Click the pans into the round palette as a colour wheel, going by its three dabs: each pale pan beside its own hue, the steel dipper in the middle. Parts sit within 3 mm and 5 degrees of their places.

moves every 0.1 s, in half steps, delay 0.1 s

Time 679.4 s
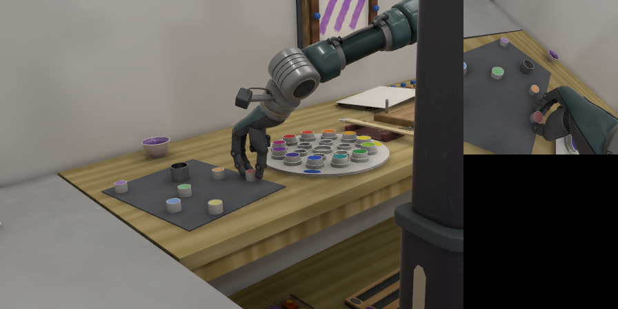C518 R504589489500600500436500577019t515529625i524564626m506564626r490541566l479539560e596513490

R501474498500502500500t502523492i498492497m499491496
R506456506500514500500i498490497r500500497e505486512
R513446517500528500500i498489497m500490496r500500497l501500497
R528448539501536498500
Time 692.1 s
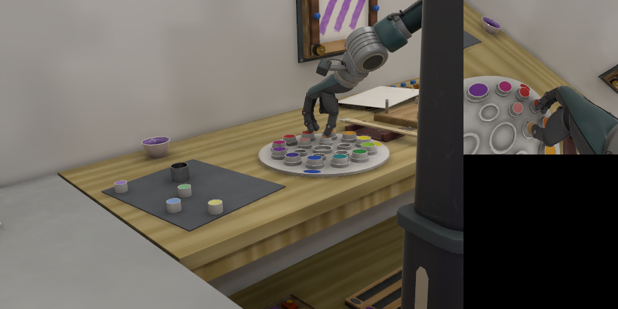C518 R546585539495600506443492582028t514525623i524568625m506569625r490541564l478539558e625492493

Rt502500502
Rt502501502r500499501l501500501
R503522499e500510493
R503500499e507498495
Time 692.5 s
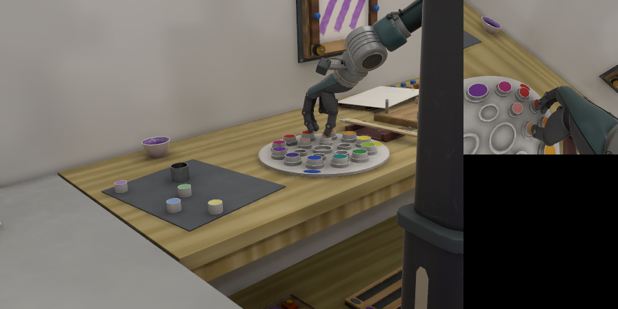C518 R546584539495600505443493582029t514525624i524568625m506569626r490540565l479539559e625492494

R495480493504500500500t501501500i500499500m500499499e514492496
R484464477504496500500m500499500e514490496
R468458451502494501500t499500499m500499500e508492498
R455466430500494500500e498500499
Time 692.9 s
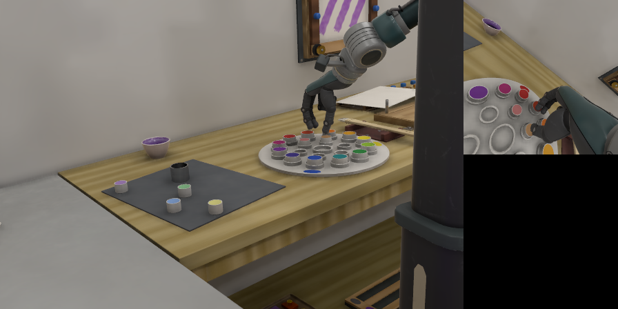C518 R544580537496600506442493581026t516527625i523568625m506568625r490540566l479539560e627490494

R444478414498494499500e486514501
R437488410499492497500e477524500
R435492409499492497500e470532499
R436496407498492499500e466536499
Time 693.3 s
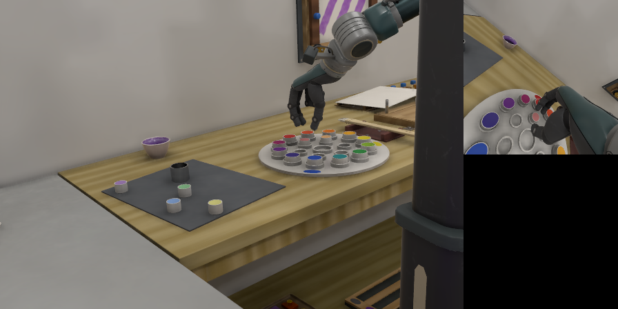C518 R533576521496600505438494578027t515526624i523567625m506568625r490540566l479539560e623494493

R436498407498494499500e462538498
R437500405498494499500e455540497
R436498407498492499500
R436500407498492499500
